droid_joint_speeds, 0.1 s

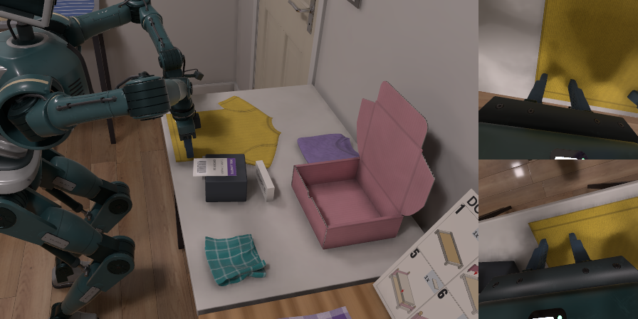R joints 114 29 -123 112 -82 63 -104, 422 -109 15, 9 -1 -100, 0 100 -1, 42. L joints 99 29 -105 110 90 -76 81, 418 76 15, 8 0 -100, 0 -100 0, 42. Torso joints 252. Base. Camera 294 -1206 830, 20 76 -61, 97 -23 3

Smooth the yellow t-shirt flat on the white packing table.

[0.02, 0.00, 0.01, 0.12, -0.04, -0.01, 0.12, 0.61, 0.00, 0.05, -0.01, 0.15, -0.04, 0.00, 0.10, 0.62, 0.000, 0.000, 0.000, 0.00]
